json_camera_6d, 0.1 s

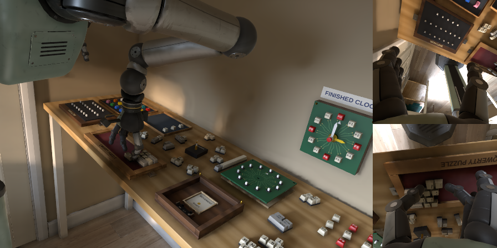R -185 86 913, -13 90 42, -64 -40 65, 40, tips 0 -30 145, 23 82 144, 0 28 147, -23 82 143. L -460 -285 1137, -12 91 39, 87 28 -41, 126, tips 0 76 145, 23 -74 147, 0 -74 147, -23 -74 147. Base. Camera 1317, 12 -91 -39
{"right": {"position": [-0.185, 0.086, 0.913], "rotation": [-0.755, 0.182, -0.630, -0.643, -0.397, 0.655], "gripper": 0.040, "thumb": [0.000, -0.030, 0.145], "index": [0.023, 0.082, 0.144], "middle": [0.000, 0.028, 0.147], "ring": [-0.023, 0.082, 0.143]}, "left": {"position": [-0.460, -0.285, 1.137], "rotation": [0.488, -0.286, 0.825, 0.865, 0.285, -0.413], "gripper": 0.126, "thumb": [0.000, 0.076, 0.145], "index": [0.023, -0.074, 0.147], "middle": [0.000, -0.074, 0.147], "ring": [-0.023, -0.074, 0.147]}, "base": [0.000, 0.000, 0.000]}

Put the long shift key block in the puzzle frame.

{"right": {"position": [-0.175, 0.072, 0.902], "rotation": [-0.714, 0.203, -0.670, -0.688, -0.385, 0.615], "gripper": 0.062, "thumb": [0.000, -0.042, 0.145], "index": [0.023, 0.099, 0.133], "middle": [0.000, 0.040, 0.147], "ring": [-0.023, 0.099, 0.132]}, "left": {"position": [-0.460, -0.285, 1.137], "rotation": [0.488, -0.286, 0.825, 0.865, 0.286, -0.413], "gripper": 0.126, "thumb": [0.000, 0.076, 0.145], "index": [0.023, -0.074, 0.147], "middle": [0.000, -0.074, 0.147], "ring": [-0.023, -0.074, 0.147]}, "base": [0.000, 0.000, 0.000]}
